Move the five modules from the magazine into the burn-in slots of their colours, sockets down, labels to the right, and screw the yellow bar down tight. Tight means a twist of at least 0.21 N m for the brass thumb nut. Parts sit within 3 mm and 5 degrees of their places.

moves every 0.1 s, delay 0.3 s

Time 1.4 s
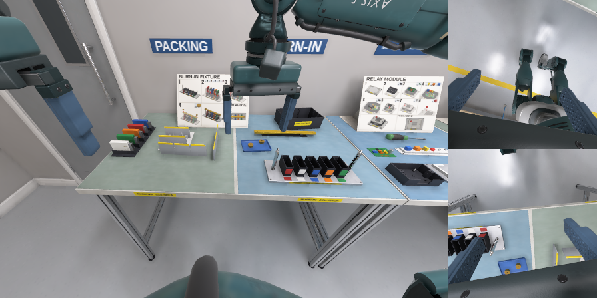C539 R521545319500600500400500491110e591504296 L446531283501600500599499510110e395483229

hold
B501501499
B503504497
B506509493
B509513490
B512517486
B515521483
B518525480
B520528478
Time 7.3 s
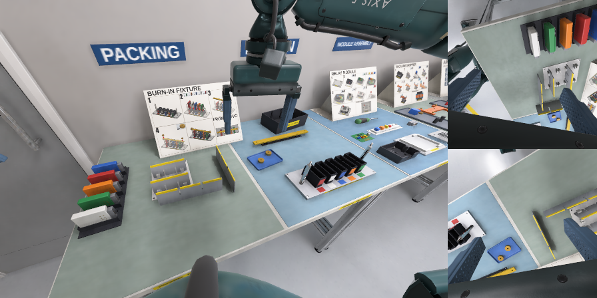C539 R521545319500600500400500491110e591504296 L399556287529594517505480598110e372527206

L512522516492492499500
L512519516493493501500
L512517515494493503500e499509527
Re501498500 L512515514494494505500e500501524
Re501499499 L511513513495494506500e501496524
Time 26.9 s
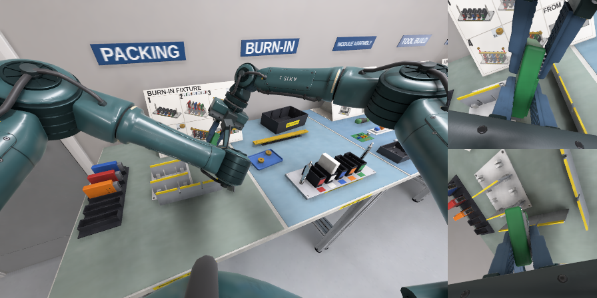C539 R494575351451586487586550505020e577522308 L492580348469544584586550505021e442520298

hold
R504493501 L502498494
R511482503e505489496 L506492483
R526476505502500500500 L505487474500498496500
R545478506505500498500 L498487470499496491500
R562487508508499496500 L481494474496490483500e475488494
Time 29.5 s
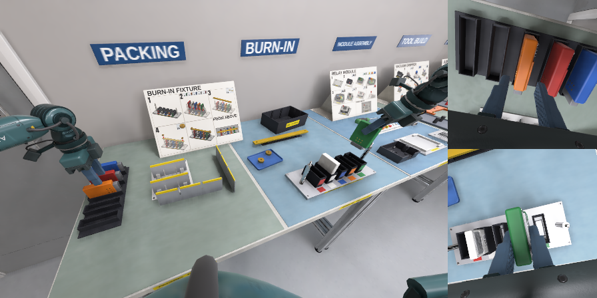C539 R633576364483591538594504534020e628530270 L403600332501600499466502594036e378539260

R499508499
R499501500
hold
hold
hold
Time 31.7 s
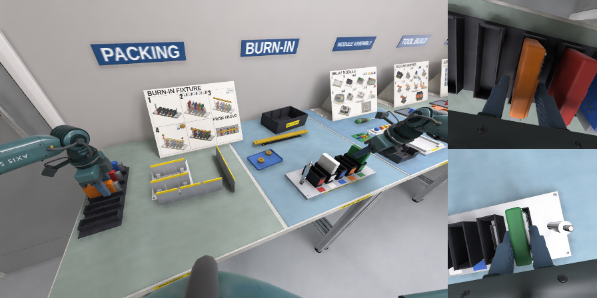C539 R638602365485591538594500535020e628538272 L404614332500600499467501594036e379544262

R500500500500500500513
hold
hold
hold
hold
L500499500
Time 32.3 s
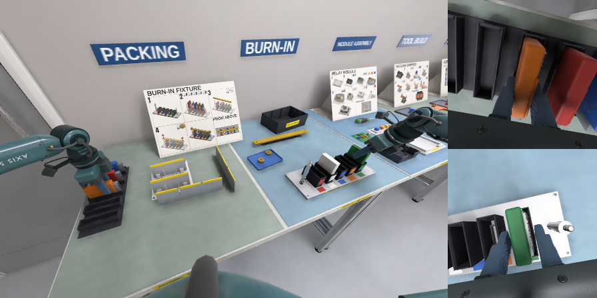C539 R638602365485591538594500535033e628538272 L404614332500600499467501594021e379544262

R500490500 L500490500
R499477500 L500477500
R492463499499500501500 L503461501501502500500
R481454498497501502500 L507450502502505501500
R463457497495501504500 L522452505507516504500
R447467496493501505500 L539464508512527507500
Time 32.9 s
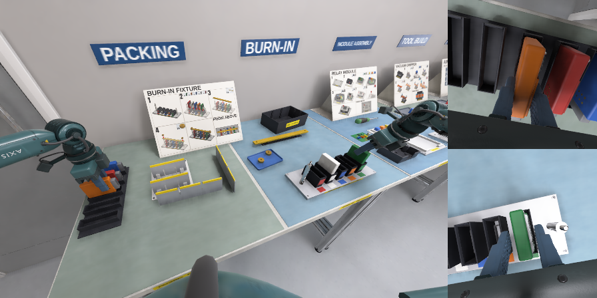C539 R637597365485591538594500535033e628537271 L404609332500600499467501594021e379543261

R437477495492501506500 L551477510515535511500
R433482494492502506500e492487511 L555487511516537514500e510491517
R433484494491502507500e490486513 L556493511515537517500e516491522
R434485494491501507500e487487517 L554495511514536519500e520492526
R432486495491501507500 L555495511513535522500e526492531
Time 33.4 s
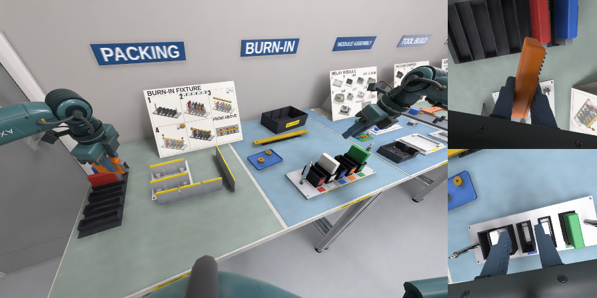C539 R612577363478593529594512532033e628531272 L422588336491598520511481597021e380536263

R433485495491502506500 L554495510511534524500e531491533
R433484494491502506500 L555494510510532526500e540488536
R433485494491501506500 L555494510510531528500
R434485494491501506500 L554494510510529531500
R433485494491502506500 L555494510509527533500
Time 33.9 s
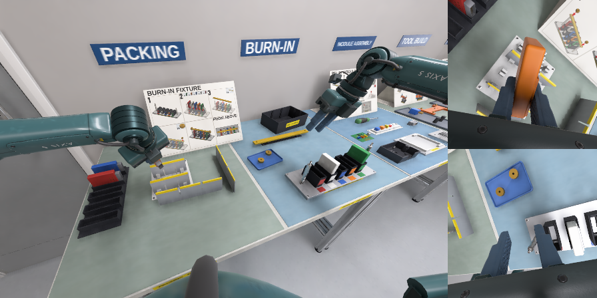C539 R576568360468594514593528525033e620523281 L451585342479583552576480562021e392531278

R433484494491502506500 L554493510508524534500
R433484494491501506500e464490523 L551493509507521533500
R433485494491501505500e460489522 L542494506506516527500
R433486494491501505500 L530495504504511520500
R436491494491501504500 L515497502502506511500
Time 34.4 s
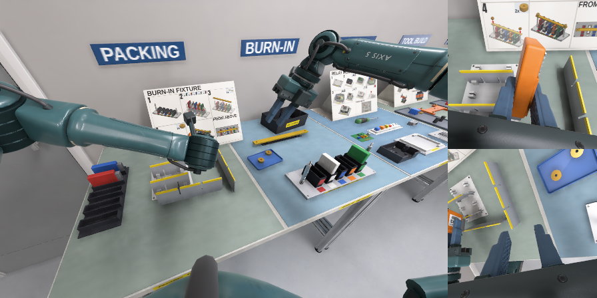C539 R540560357459591500590541517033e605518294 L481582347470556577595527517021e422524295

R443497494493501504500 L505499501
R458506495496501503500
R476515496 L500500500500500500500
R491513498
R498506499
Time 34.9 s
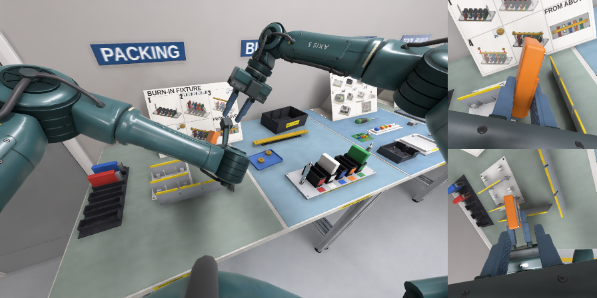C539 R507556354452587487587549509033e583515304 L492580348469544584587549506021e441521298

R500501500500500500500
hold
R500500500
R496506499500501500500
R490514498500502499500
R486522496
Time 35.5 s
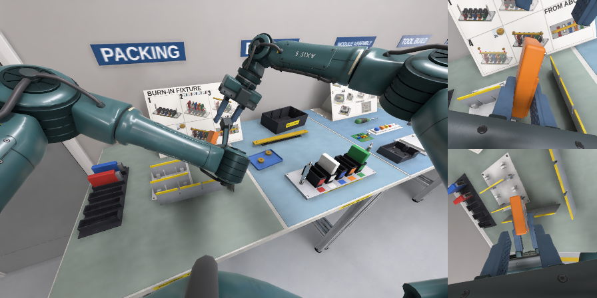C539 R503560353452586486586550508033e580517306 L492580348469544584587549506021e441521298

R485525496
R486525496
R488521497
R492514498
hold
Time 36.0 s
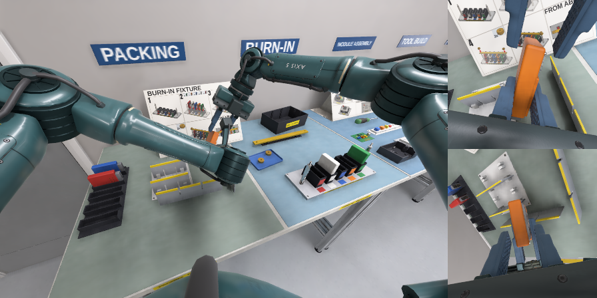C539 R497568352452587487587549506033e578520307 L492580348469544584587549506021e441521298

hold
hold
hold
R500500500500500500474
hold
hold
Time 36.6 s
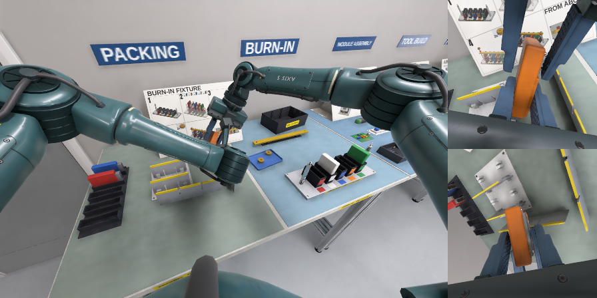C539 R494574351452587487587549506033e576523308 L492580348469544584587549506021e441521298

hold
hold
hold
L500500500500500500515
hold
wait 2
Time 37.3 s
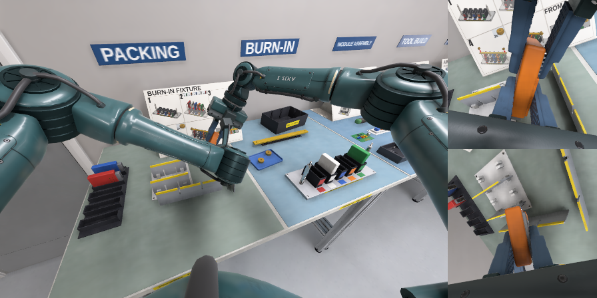C539 R494574351452587487587549506020e576523308 L492580348469544584587550506021e441521298

R503495500 L502498496
R508485502 L506492485
R519477504501500500500e511487494 L506488476500499498500
R536478505503500499500 L499487472499496492500
R551484506506499497500 L484491476497492484500e478486493
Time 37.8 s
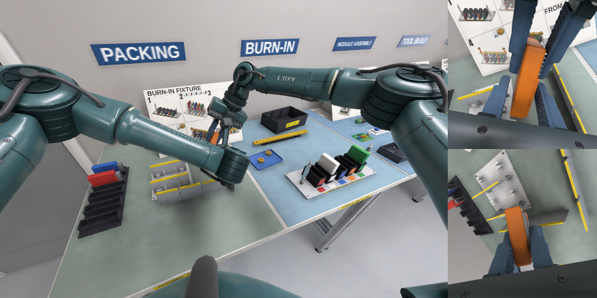C539 R494574351452587487587549506020e576523308 L492580348469544584587550506036e441521298

R566493508509498494500 L460500485494484474500e452491489
R571500507510497493500 L444507496493478467500e429508485
R566503505510498494500 L438512502492475465500
R567505504510498494500 L437513505491473465500
R568504504510498495500 L437513506490470467500e432529465
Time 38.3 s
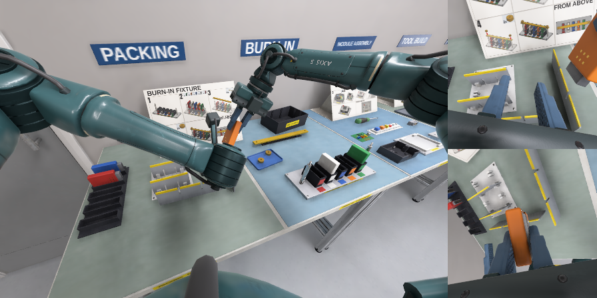C539 R515565354455589494588546510020e590517302 L486575337471555578595528515036e431516295

R567504504509498495500 L437513506489469470500
R567504505509498494500e531506472 L436513507489467472500
R566504504509498494500e527506473 L437512507488465475500
R567504504509498494500e525509473 L437511507487464478500
R567504504509498493500e522511474 L438511506486463480500
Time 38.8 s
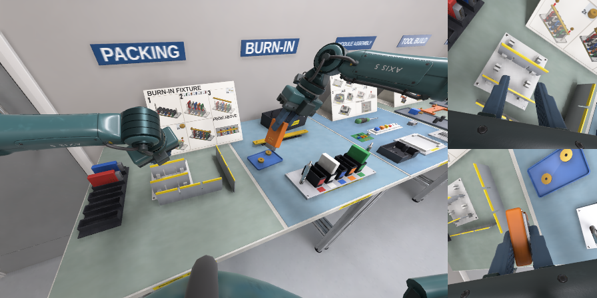C539 R548567356462592508591535520020e612520288 L456581339479580555580482557036e394529279

R567504504509499493500e520512474 L437512506485462483500
R567504504509499493500e517511476 L439514506484462486500
R567504505509498493500e514510478 L443517506485465489500
R566507504509498493500e512511481 L454521504487472493500
R563512504508499494500e510513482 L475523502493484497500
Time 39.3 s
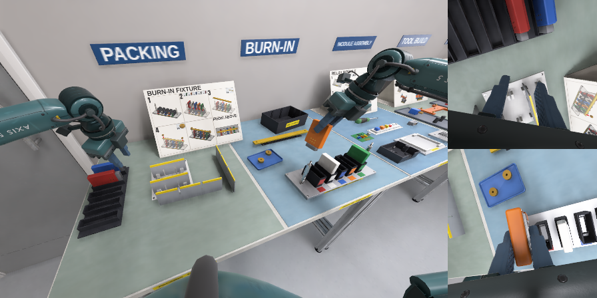C539 R587569358474593524594519529020e625525274 L418589343492598519508481598036e383535267

R555519503507499494500e507510487 L491522501497494500500
R536526502505499496500 L499512500
R517528501
R505526500501500499500
R500519500
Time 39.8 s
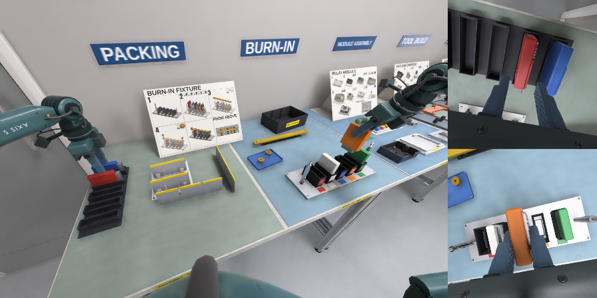C539 R621575360484591537594503534020e631531265 L399599344500600499466501594036e385540270

R499510500
hold
L500500500
hold
R500502500 L500503500
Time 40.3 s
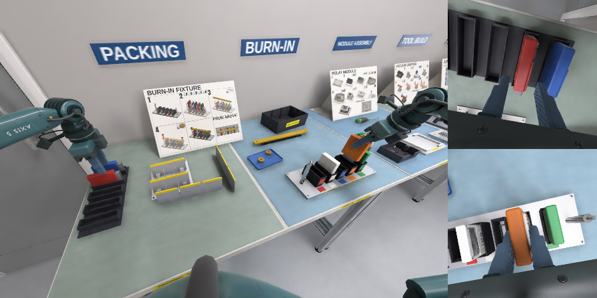C539 R625586360485591539594500534020e632533263 L399600344500600499466501594036e385540270

R500510501499500500500 L500511500
R499517501 L500519500
R499521501 L500524500
R499522500 L499524500
R500522500 L499521500
R500519500 L500515500
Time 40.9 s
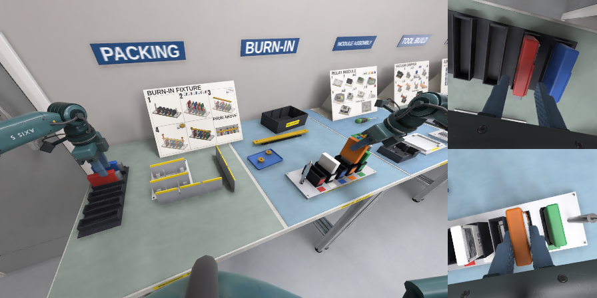C539 R625590360485591539594501534020e632534264 L399604344500600499466501594036e385542270

R500514500 L500508500
R500508500
hold
hold
R500500500
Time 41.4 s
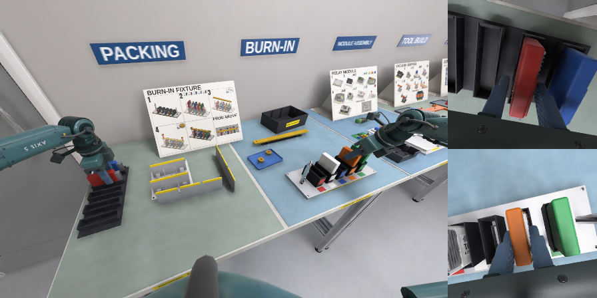C539 R625601360485591539594501534020e631536266 L399613344500600499467501594036e386545271

hold
hold
hold
R500500500500500500515 L500500500500500500472
R500501500500500500513
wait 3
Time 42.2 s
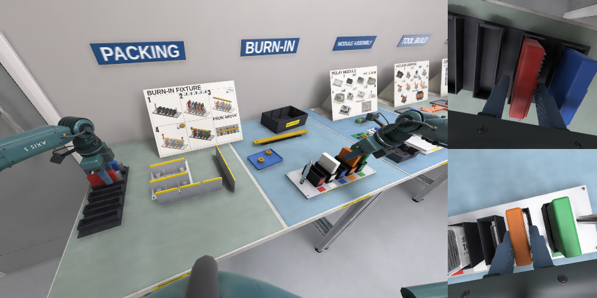C539 R625601360485591539594501534022e631536266 L399613344500600499466501594035e386545271

hold
R500499500
R500491500 L500492500
R500479500 L500480500
R493465499499500501500 L503464500501502500500
R483454498497500502500 L507451500502504500500
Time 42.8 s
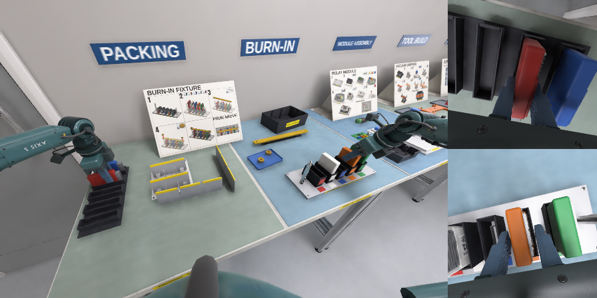C539 R625601360485591539594501534033e631536266 L399614344500600499466501594021e386545271

R466454498495501504500 L520451501506513503500
R448464498493501506500 L538461502512525507500
R437474497492501507500e490484516 L551474503515534511500
R434480497491502507500 L556485503515537513500
R433482497490502507500 L558492503515537516500
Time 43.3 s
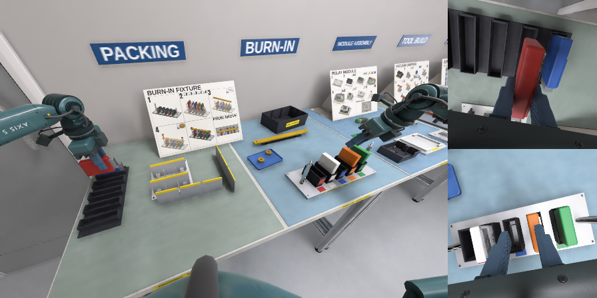C539 R620585360484592536594503534033e631533266 L401597344499600502471498596021e384538269

R432484496490502507500 L558495503514536518500e513491515
R432483496490502507500e478484526 L558495503513535521500
R433483496490501507500e475483527 L558494503512534524500
R433483497490501507500e472485527 L557494503511533526500
R433484497490502507500e469488527 L557495503510531528500
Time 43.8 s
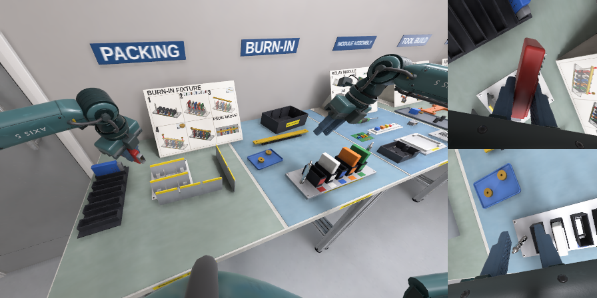C539 R582571358472594521593522528033e623525277 L432586346486592536544473586021e387534272

R432482496490502506500e465487527 L558494502510529530500
R433482496490501506500 L557493502509527532500
R432482496490501506500 L557493502509525534500
R433484496490502506500 L555493502508521534500
R435488496490502505500 L546493501506516529500
